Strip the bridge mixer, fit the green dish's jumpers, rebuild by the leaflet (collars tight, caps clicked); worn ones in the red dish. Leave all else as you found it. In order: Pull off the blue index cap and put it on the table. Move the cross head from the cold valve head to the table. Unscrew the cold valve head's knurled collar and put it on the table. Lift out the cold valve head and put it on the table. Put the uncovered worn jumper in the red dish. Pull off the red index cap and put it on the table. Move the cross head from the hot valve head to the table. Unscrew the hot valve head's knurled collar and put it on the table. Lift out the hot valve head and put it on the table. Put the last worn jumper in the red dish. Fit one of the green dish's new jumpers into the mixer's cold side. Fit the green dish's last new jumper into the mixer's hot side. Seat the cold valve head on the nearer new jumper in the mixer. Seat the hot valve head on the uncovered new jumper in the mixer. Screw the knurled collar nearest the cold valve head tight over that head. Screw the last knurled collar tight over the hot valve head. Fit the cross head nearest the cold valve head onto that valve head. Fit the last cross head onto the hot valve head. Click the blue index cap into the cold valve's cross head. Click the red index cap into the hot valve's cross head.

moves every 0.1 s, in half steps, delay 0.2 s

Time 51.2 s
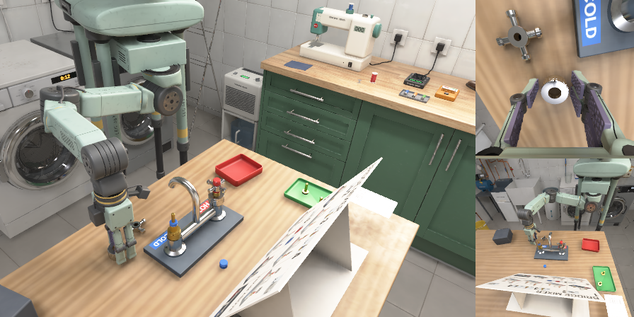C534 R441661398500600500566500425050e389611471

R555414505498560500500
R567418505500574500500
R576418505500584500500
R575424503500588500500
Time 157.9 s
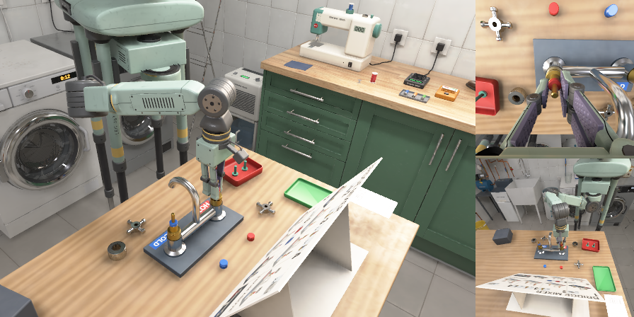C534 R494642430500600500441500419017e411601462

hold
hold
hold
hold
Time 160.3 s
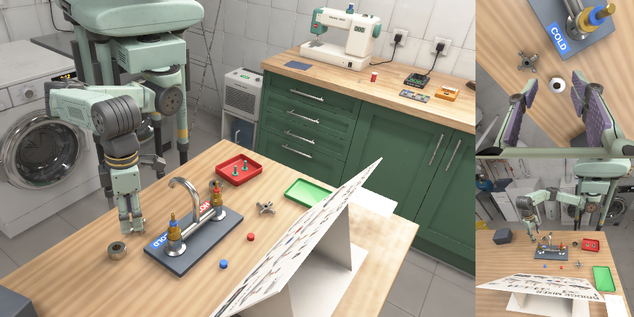C534 R447643401500600500540500408052e394605469

R475534484498466500500
R485520489498472500500
R493508496500484500500
hold
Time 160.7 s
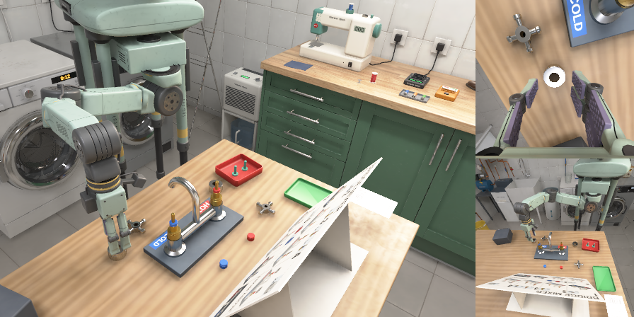C534 R439653396500600500563500422052e390610470

hold
R500514500
R500528500
R500536500
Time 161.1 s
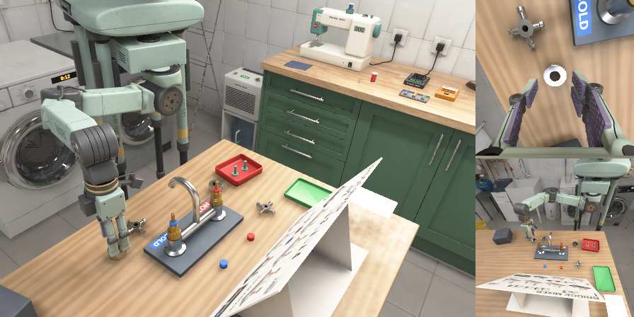C534 R439654396500600500567500425052e390611470

R500536500
R500528498
R500516500
R500508500
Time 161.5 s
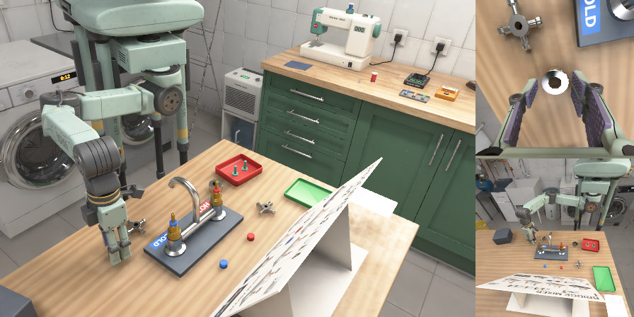C534 R439662396500600500566500425052e388615470

R500502500
hold
R500500502499500502482
hold
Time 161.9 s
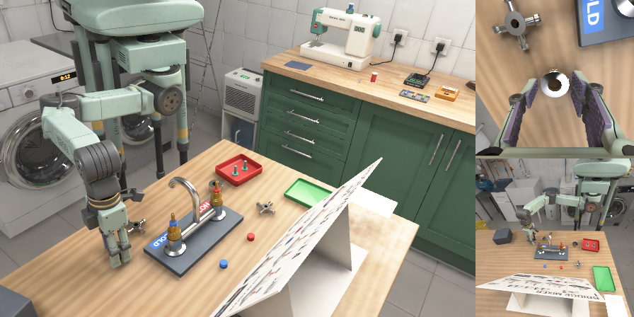C534 R439663396500600500566500425052e388616470

R500500500500500500500
hold
hold
hold
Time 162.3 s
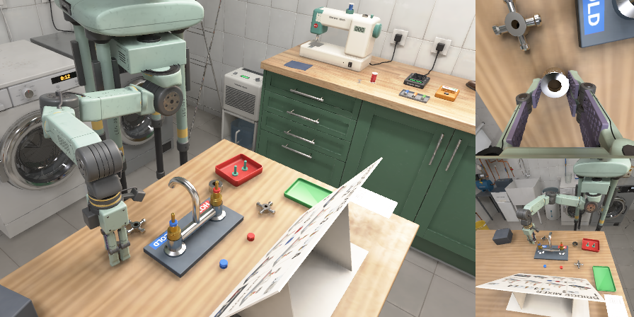C534 R439663396500600500566500425039e388615470

R500500500500500500495
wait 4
R502486500500494500500
R506470500500484500500
R523448502500470500500
R542430502500458500500
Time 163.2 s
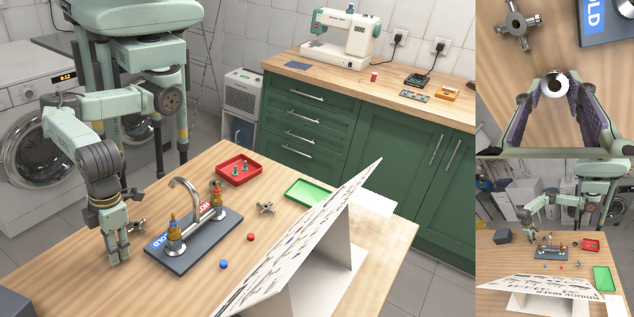C534 R439662396500600500568500426038e388615470

R554422501500448502500
R561420503500442500500
R561422503500440500500
R561424503500440500500
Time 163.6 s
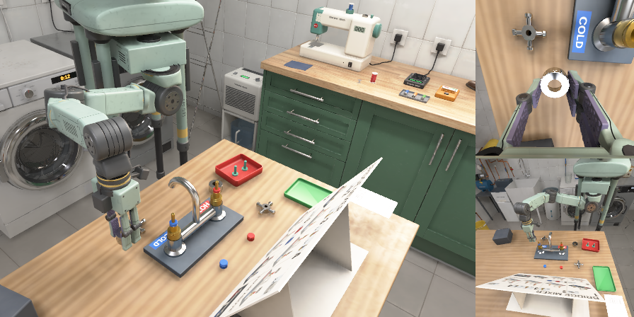C534 R447648396500600500586500450038e395609467

R565432504500438502500
R567444504500438502500
R565466504500442500500
R556486502500446500500
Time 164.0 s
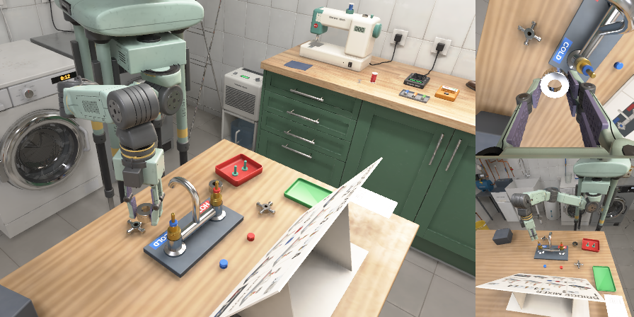C534 R460632397500600500600500494038e407601463

R540496502500452500500
R525498502500460500500
R513500501500476500500
hold
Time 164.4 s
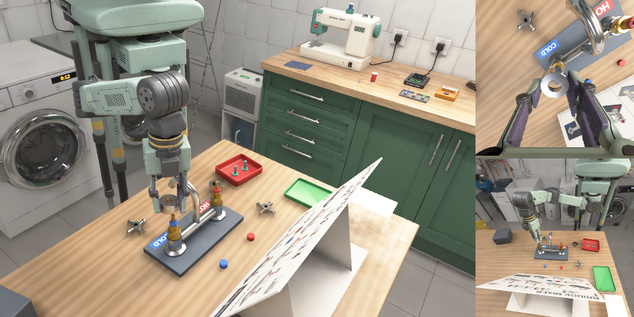C534 R472627398500600500594500534038e416600460

hold
hold
R498512500
R500526500
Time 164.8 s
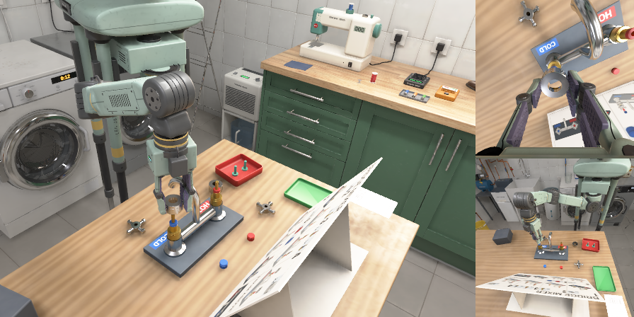C534 R474627398500600500590500544038e417600460

R500538500
R500542500
R500536500
R498530500
